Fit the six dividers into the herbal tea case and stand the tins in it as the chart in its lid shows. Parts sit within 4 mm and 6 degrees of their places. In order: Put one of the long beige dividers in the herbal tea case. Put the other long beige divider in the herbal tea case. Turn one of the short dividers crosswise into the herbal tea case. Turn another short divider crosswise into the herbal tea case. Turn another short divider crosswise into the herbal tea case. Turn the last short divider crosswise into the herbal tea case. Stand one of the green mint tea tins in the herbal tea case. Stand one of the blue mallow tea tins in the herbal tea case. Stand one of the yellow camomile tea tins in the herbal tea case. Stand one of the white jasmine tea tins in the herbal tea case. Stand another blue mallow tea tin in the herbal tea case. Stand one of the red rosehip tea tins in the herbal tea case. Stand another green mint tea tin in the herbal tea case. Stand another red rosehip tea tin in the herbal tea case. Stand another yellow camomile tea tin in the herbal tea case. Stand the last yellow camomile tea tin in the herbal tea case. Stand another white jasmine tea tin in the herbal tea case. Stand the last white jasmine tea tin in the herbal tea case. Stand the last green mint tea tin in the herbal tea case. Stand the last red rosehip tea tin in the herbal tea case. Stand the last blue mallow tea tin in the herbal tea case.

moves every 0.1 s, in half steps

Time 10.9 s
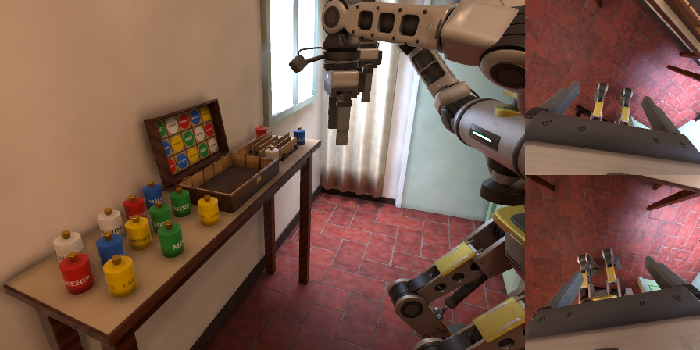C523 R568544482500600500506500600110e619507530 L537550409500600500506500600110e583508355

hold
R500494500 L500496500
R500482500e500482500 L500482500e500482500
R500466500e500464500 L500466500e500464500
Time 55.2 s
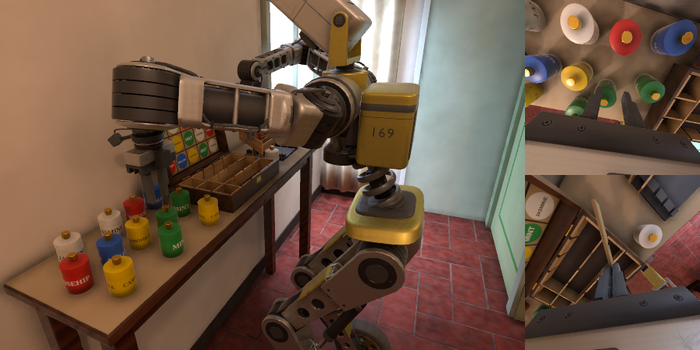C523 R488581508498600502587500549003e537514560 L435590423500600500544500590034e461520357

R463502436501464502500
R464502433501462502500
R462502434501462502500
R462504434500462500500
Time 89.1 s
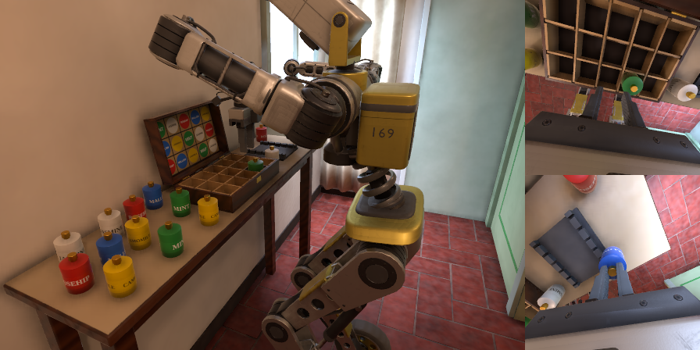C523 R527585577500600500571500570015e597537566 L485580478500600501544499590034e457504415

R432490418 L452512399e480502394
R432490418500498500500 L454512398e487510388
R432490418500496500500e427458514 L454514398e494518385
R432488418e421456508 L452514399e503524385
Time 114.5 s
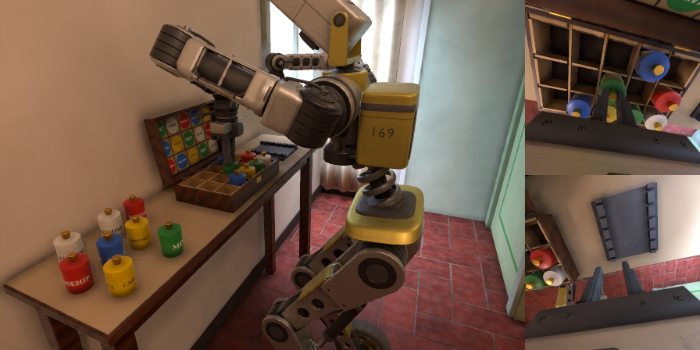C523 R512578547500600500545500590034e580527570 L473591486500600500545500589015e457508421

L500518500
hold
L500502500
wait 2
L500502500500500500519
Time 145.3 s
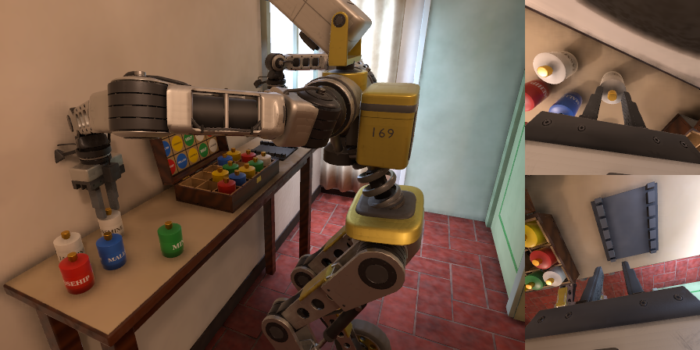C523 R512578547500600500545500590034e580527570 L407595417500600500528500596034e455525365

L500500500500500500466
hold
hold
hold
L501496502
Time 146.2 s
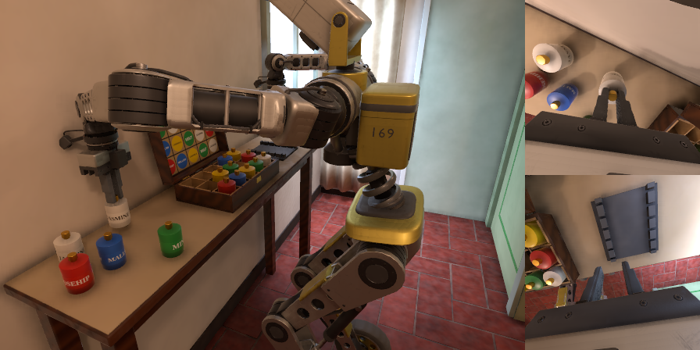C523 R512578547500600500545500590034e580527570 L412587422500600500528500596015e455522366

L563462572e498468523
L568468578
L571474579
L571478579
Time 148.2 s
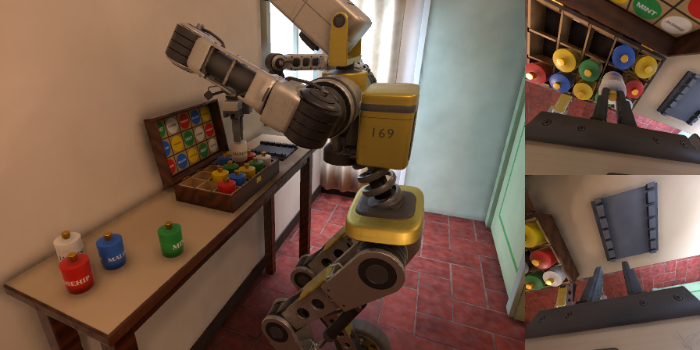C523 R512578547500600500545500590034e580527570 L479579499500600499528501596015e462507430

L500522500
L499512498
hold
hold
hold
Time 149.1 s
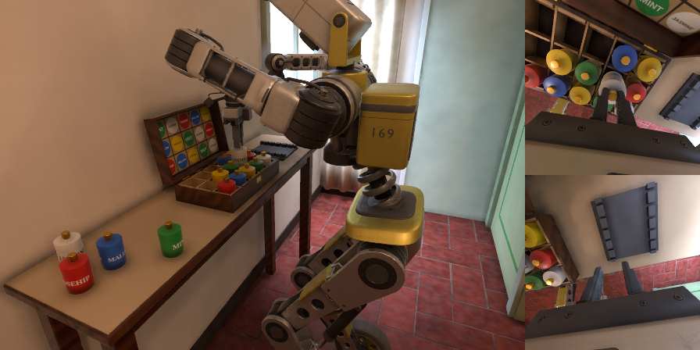C523 R512578547500600500545500590034e580527570 L479583498500600500528500596015e462509431

L500522500
L500522500
L500520500
L500520500
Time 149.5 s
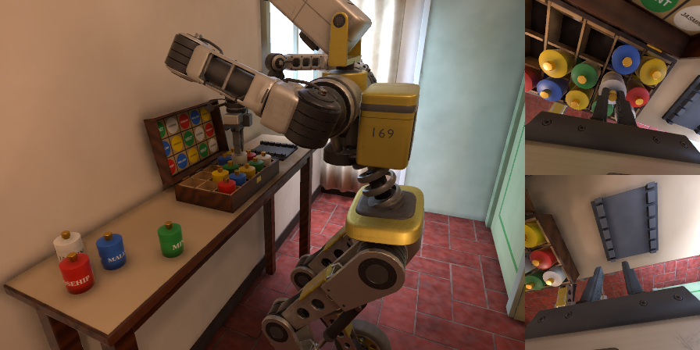C523 R512578547500600500545500590034e580527570 L479588498500600500528500596015e461511432

L500520500
L500520500
L500520500
L500516500
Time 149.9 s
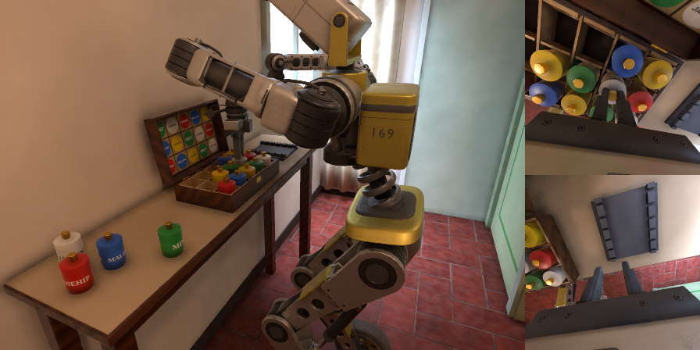C523 R512578547500600500545500590034e580527570 L479592498500600500528500596015e461514433

L500510500
hold
hold
L500502500500500500519
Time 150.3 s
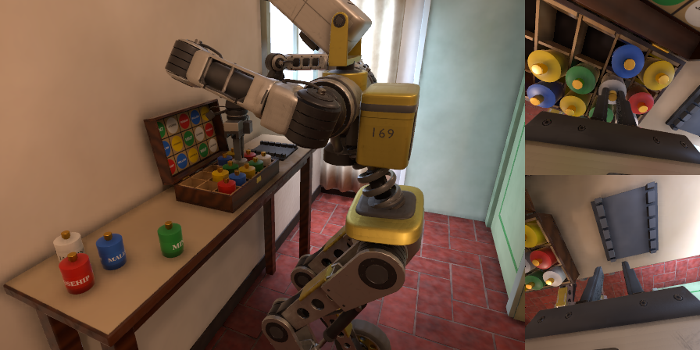C523 R512578547500600500545500590034e580527570 L479593498500600500528500596019e460514433

hold
hold
hold
L500486500e504486498
L499462498
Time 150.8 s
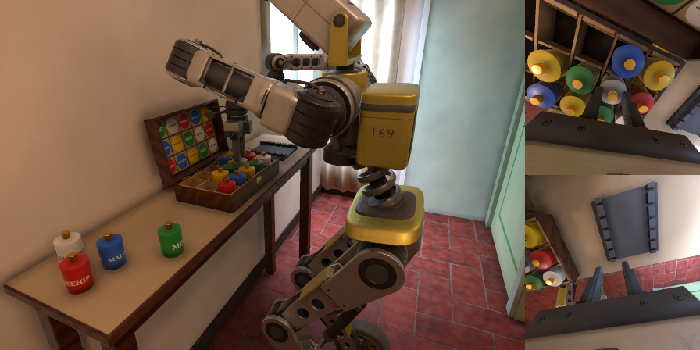C523 R512578547500600500545500590034e580527570 L479592498500600500528500596034e461513433

L490444485
L471434465500496500500
L454446445500494500500
L443472426500494500500
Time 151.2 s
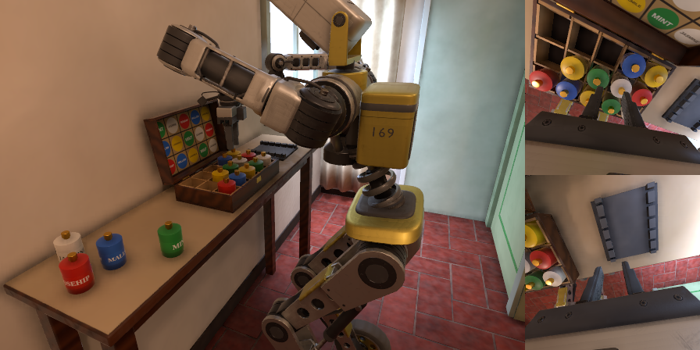C523 R512578547500600500545500590034e580527570 L475581493500600500527500596034e459507423

L436494416500492500500e475492410
L432504413500492500500e479498410
L433506415500492500500e484504410
L433508415500492500500e487510412
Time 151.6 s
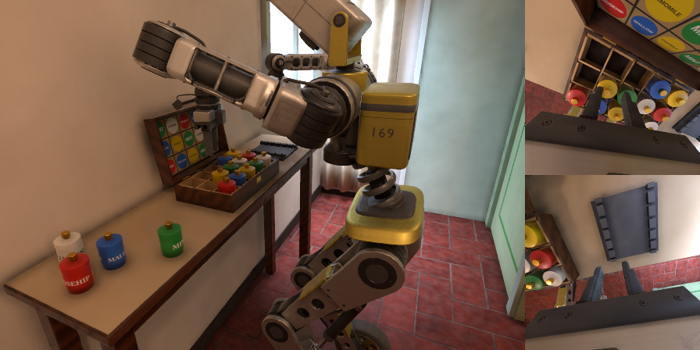C523 R512578547500600500545500590034e580527570 L459580473500600501521500598034e454507404

L433506415498492501500e493512414
L432506413498492501500e499514418
L433506415499492498500e503516420
L431506416500492500500e507516425
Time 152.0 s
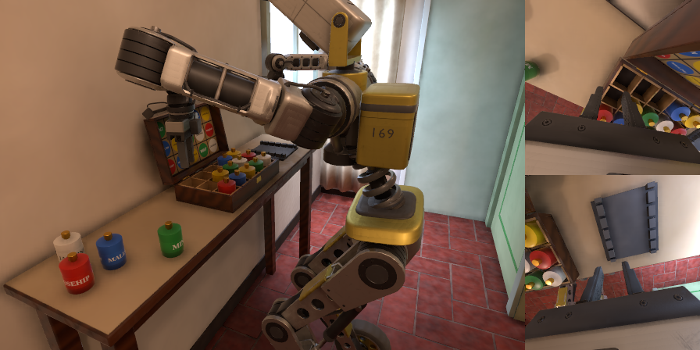C523 R512578547500600500545500590034e580527570 L445581455500600500515500599034e453510385

L431506416498492501500
L433506415498492501500
L433508415500492500500
L434508412500492500500
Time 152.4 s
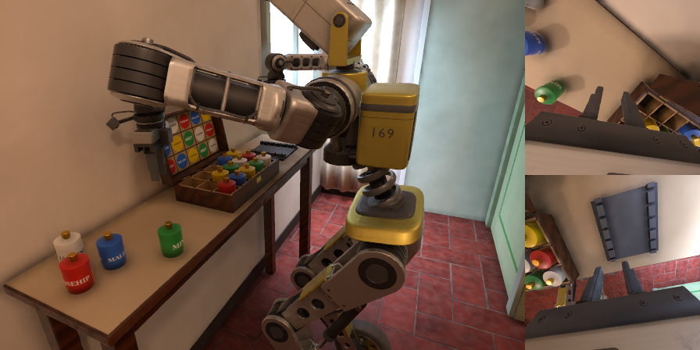C523 R512578547500600500545500590034e580527570 L430582437500600500509500600034e456514370

L433508415498492501500e515516454
L433506415498492501500e515510463
L433504415500492500500
L433506415500490500500
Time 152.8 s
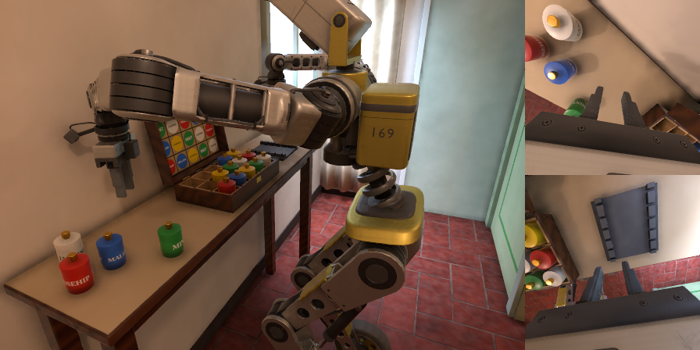C523 R512578547500600500545500590034e580527570 L416584418500600500503500600034e459518361

L433508415498490501500
L433508415498492501500
L435508419500494500500
L440510425500494500500
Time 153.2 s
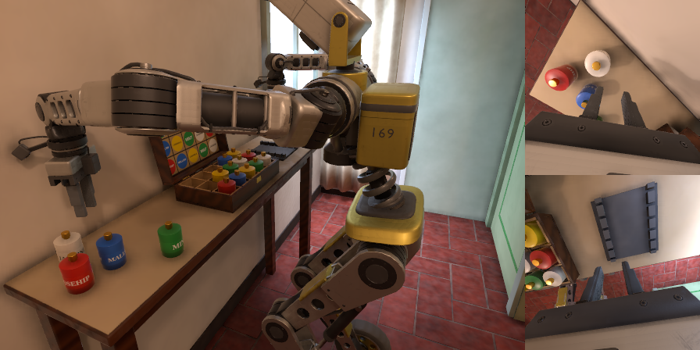C523 R512578547500600500545500590034e580527570 L402586400501600500497500600034e460522358

L454514445499494503500
L477522471
L493522490
L497512499
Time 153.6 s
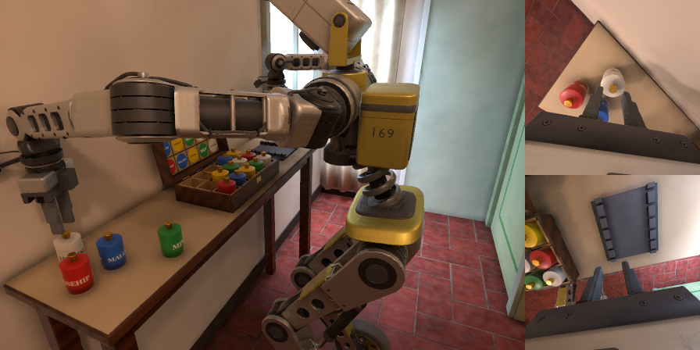C523 R512578547500600500545500590034e580527570 L396589392500600500494500600034e459525358

hold
hold
hold
L500508500
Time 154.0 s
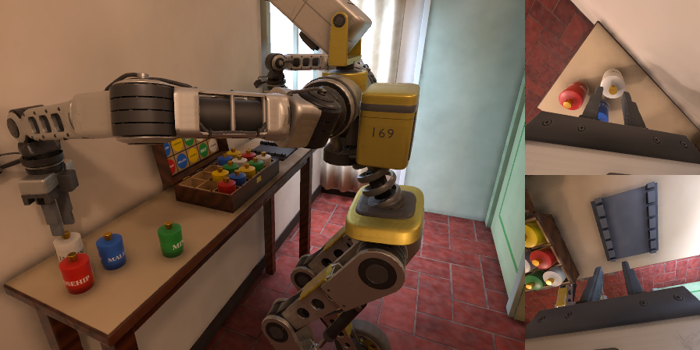C523 R512578547500600500545500590034e580527570 L395590392500600500494500600034e459525359

L498518501
L498524501
L496522502
L498514501
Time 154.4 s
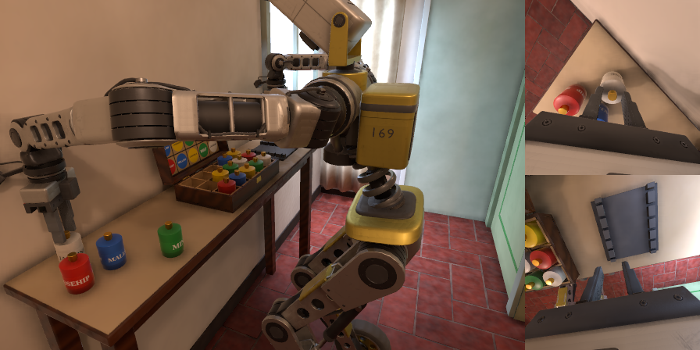C523 R512578547500600500545500590034e580527570 L395595392500600500494500600034e458526359

hold
hold
L500500500500500500466
hold
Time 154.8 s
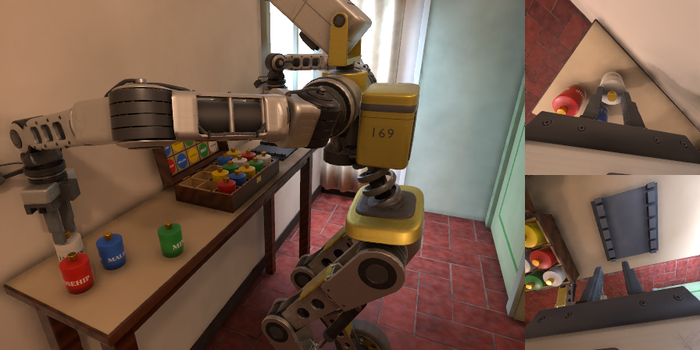C523 R512578547500600500545500590034e580527570 L395595392500600500494500600017e458527359

hold
hold
L504498503
L510486511
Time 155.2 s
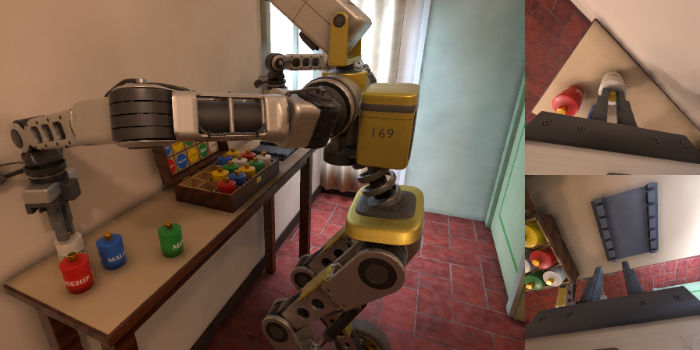C523 R512578547500600500545500590034e580527570 L395595393500600500494500600015e458527359

L521472523500502500500
L540468545500504500500
L560472562500506500500
L570478572500508500500
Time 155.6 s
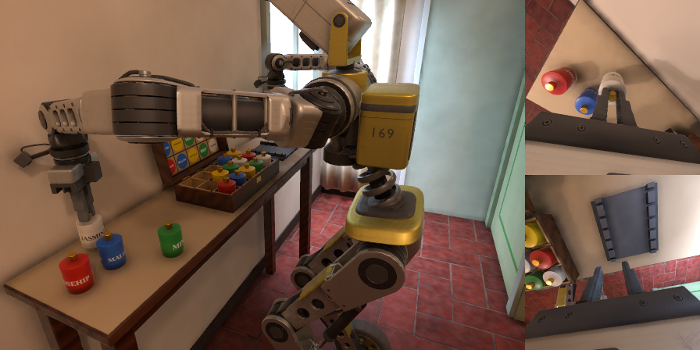C523 R512578547500600500545500590034e580527570 L405589403499600500498500600015e460524357

L572480578501508497500
L572484581501508497500
L572484581500506500500
L571486583500508500500e489478528
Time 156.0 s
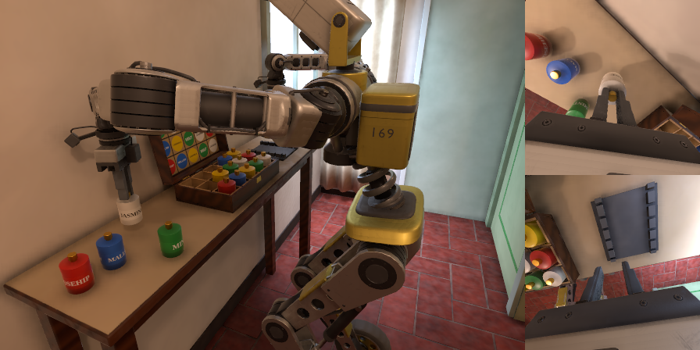C523 R512578547500600500545500590034e580527570 L421585420499600500503500600015e459521359

L567486585502508499500e486474538
L562486588502508499500e482474549
L558484589500508500500
L557484592500508500500
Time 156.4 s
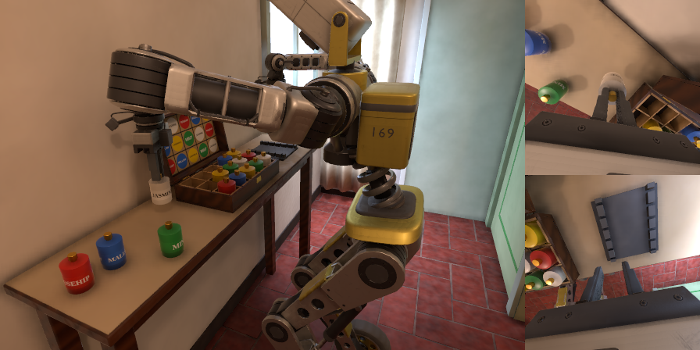C523 R512578547500600500545500590034e580527570 L434582439499600500509500600015e455516370

L554486594502508499500
L549486594502508499500
L546484596500508500500e490478588
L545484598500508500500e496478594
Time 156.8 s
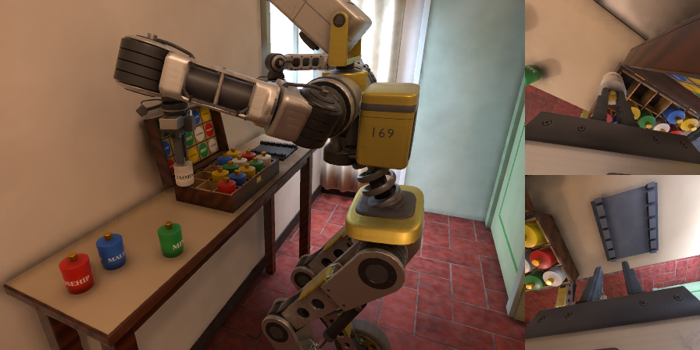C523 R512578547500600500545500590034e580527570 L444579460499600500515500599015e452512387

L545486598500508500500e500484594
L541492591502508499500e504492588
L535498579502506499500
L522510549
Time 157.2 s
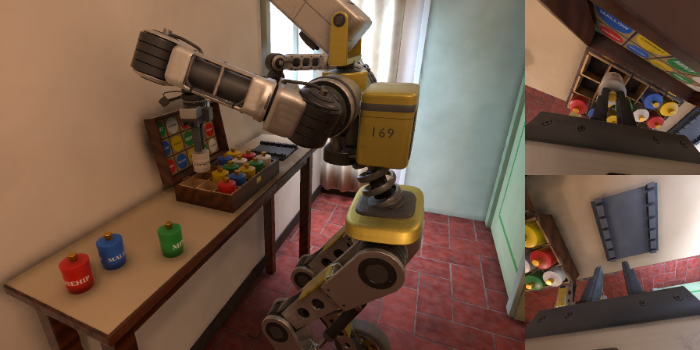C523 R512578547500600500545500590034e580527570 L453578478500600500520500598015e453510406

L507522519
L499520503
L499510498
hold
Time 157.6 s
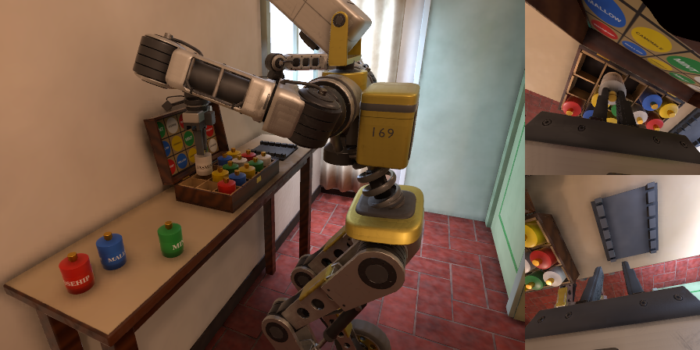C523 R512578547500600500545500590034e580527570 L453581479500600500520500598015e452512408

hold
hold
L499504498
L499508498
L499516498
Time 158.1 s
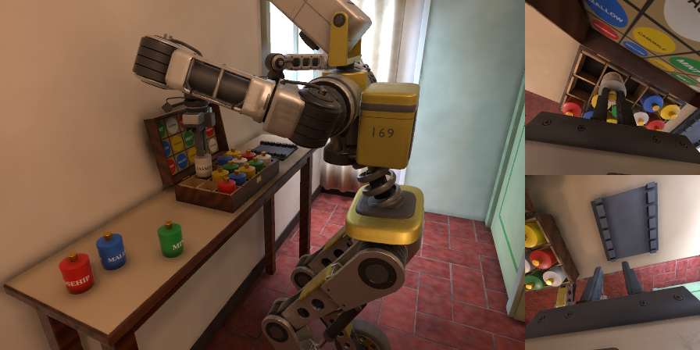C523 R512578547500600500545500590034e580527570 L453582479500600500520500598015e452512408

L500522500
L502524499
L502522499
L500520500
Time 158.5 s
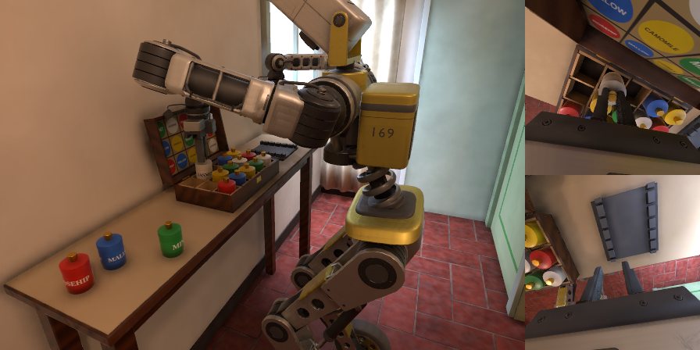C523 R512578547500600500545500590034e580527570 L453587479500600500520500598015e451514409

L500520500
L500520500
L500520500
L498518501
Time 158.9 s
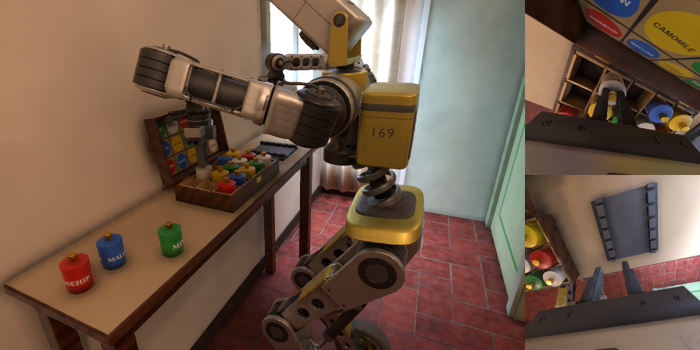C523 R512578547500600500545500590034e580527570 L453592479500600500520500598015e451516409

L500516500
L500510500
hold
hold
L500502500500500500519
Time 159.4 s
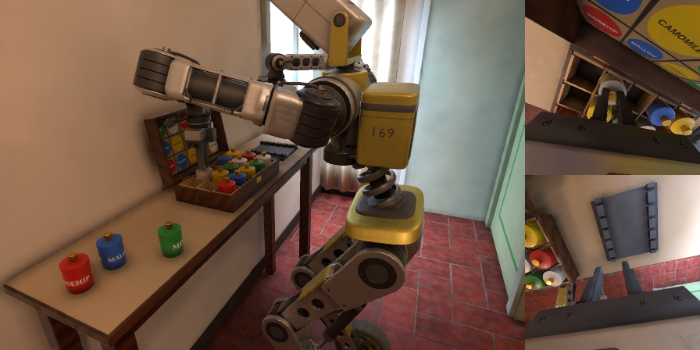C523 R512578547500600500545500590034e580527570 L453593479500600500520500598015e451517410

hold
hold
hold
L500488500
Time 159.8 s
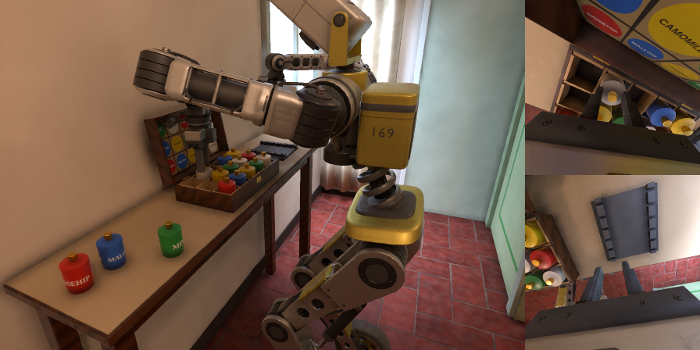C523 R512578547500600500545500590034e580527570 L453593479500600500520500598034e451518410

L500466500
L500442491500502500500e508468485
L498428474e509460469
L495442449500504500500e505470444
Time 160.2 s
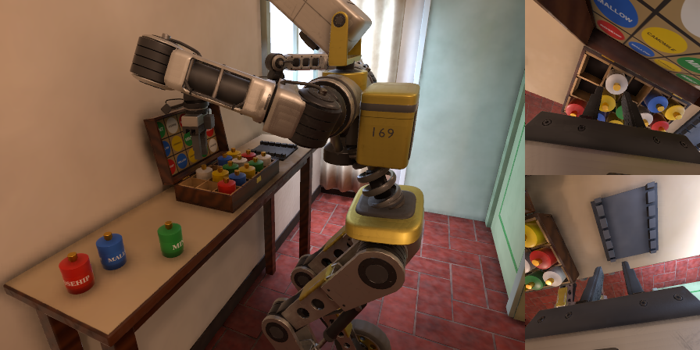C523 R512578547500600500545500590034e580527570 L453581475500600500521500598034e452512406

L494476420500508500500e500488420
L494502403499510498500e501502403
L493508396499510498500
L493510396498510501500
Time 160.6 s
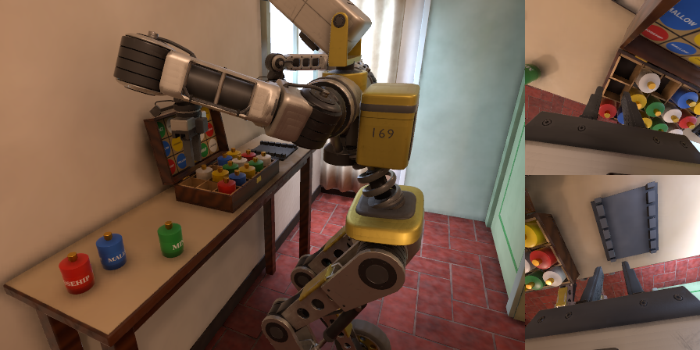C523 R512578547500600500545500590034e580527570 L451580454500600501528499596034e453511386

L491510397498510501500
L493512396499510498500
L493512396499508498500e535524400
L493510396498508501500e543526403
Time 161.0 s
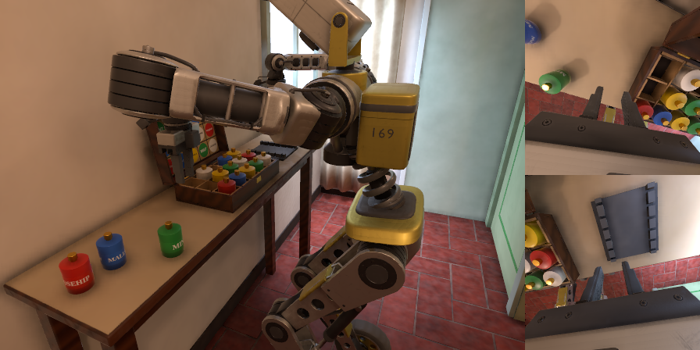C523 R512578547500600500545500590034e580527570 L450583432500600500534499594034e458516364

L492510399498510501500e549534406
L492510399500510500500
L491510397500510500500
L493512401497508499500
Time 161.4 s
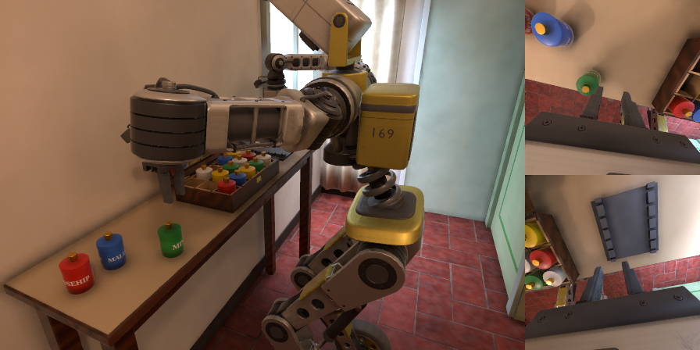C523 R512578547500600500545500590034e580527570 L448585410500600501541499591034e470526344

L494514411497508499500
L495518436
L497524468498502501500
L499522489
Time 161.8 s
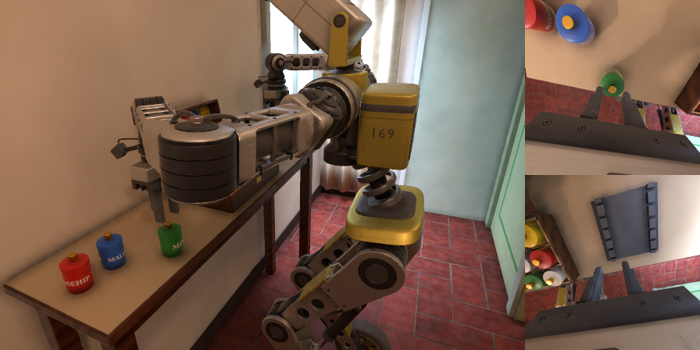C523 R512578547500600500545500590034e580527570 L447589399500600500544500590034e480535335

hold
L500502500500500500500
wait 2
L498510501
L498520501
